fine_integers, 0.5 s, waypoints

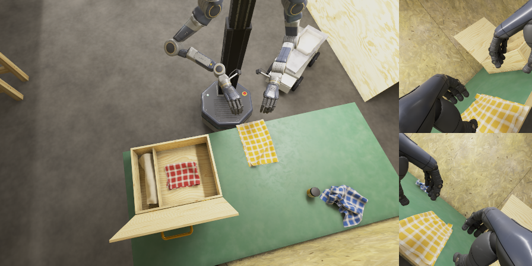R 503 -71 993, 55 23 -81, 75 30 59, 46, tips 15 16 125, 21 77 126, 4 77 125, -13 78 122, -28 80 110. L 502 73 994, 55 -22 -81, -75 30 -59, 46, tips 15 -17 124, 21 -77 125, 4 -77 125, -12 -78 122, -28 -80 109. Base. Camera 1086 -305 2060, -39 1 -92, 4 100 0
50294,-7117,99302,15058,22369,7347,4591,1497,1627,12453,2097,7707,12553,411,7730,12527,-1267,7765,12155,-2782,7959,10966,50244,7269,99428,-15142,22294,-7253,4551,1521,-1684,12426,2127,-7733,12531,393,-7737,12539,-1246,-7799,12175,-2800,-7981,10926,0,0,0

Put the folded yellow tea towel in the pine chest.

50324,-7059,99293,15048,22366,7331,4621,1512,1592,12451,2095,7712,12550,414,7736,12523,-1265,7783,12158,-2783,7976,10964,50279,7326,99404,-15149,22296,-7258,4567,1529,-1666,12427,2125,-7752,12533,396,-7746,12537,-1244,-7817,12178,-2795,-7999,10924,-362,-6957,1590
